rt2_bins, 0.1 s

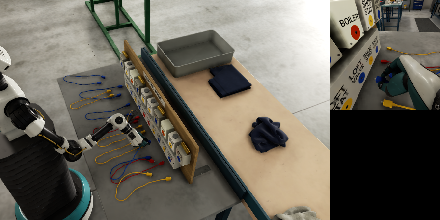R 534 -488 79, 61 -21 -76, -33 -94 0, 3, tips 18 33 124, 19 57 126, 7 45 62, -10 43 56, -22 42 51. Base. Camera -146 -1343 1506, 47 50 -72, 75 -66 4

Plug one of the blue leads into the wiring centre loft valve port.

0 133 127 127 128 128 128 255 128 128 128 128 128 128 128 128 128 128 128 128 128 128 128 128 128 128
